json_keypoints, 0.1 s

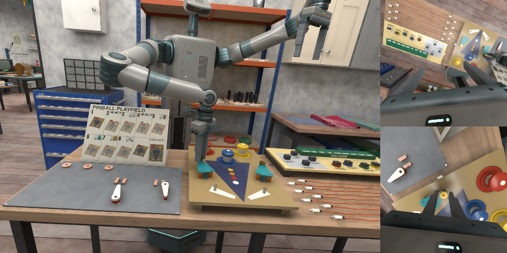R 528 -183 89, 0 0 -100, -44 90 0, 34. L 631 230 533, 0 0 -100, 0 -100 0, 128. Base. Camera 1130 -598 452, -82 48 -30, 48 87 7
{"right": {"points": [528.6, -182.8, 208.5, 540.4, -207.2, 88.6, 516.5, -159.1, 88.5]}, "left": {"points": [631.7, 230.4, 652.9, 631.4, 156.5, 532.9, 631.4, 304.5, 533.0]}, "base": [0.0, 0.0, 0.000]}

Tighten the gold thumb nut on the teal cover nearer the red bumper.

{"right": {"points": [528.7, -182.8, 208.6, 532.9, -192.2, 88.6, 524.1, -174.2, 88.6]}, "left": {"points": [631.6, 230.6, 652.9, 631.3, 156.6, 532.9, 631.3, 304.6, 533.0]}, "base": [0.1, 0.1, 0.000]}
